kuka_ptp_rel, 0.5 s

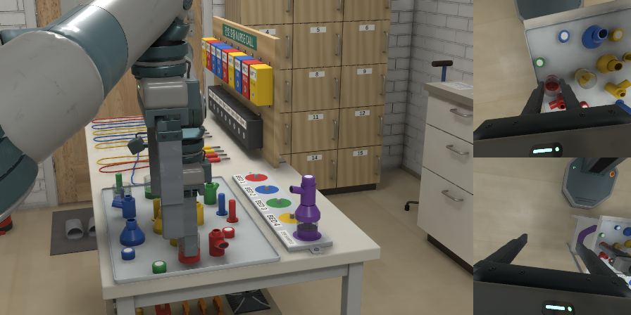R joints 106 66 -82 125 -71 105 -118, 446 -349 251, 0 0 -100, 0 100 0, 128. L joints 96 11 -105 105 -88 75 -86, 513 -41 41, 0 0 -100, 0 100 0, 40. Torso joints 637. Base. Camera 379 -1045 540, 21 93 -31, 97 -23 -1

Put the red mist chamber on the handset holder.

R: PTP_REL {A1 0.08, A2 -0.14, A3 0.02, A4 -0.11, A5 0.09, A6 0.09, A7 0.06}
L: PTP_REL {A1 5.33, A2 5.46, A3 2.35, A4 0.23, A5 6.04, A6 2.99, A7 -6.19}
L: GRIP(30.3)
SET_torso({t1 -0.9})
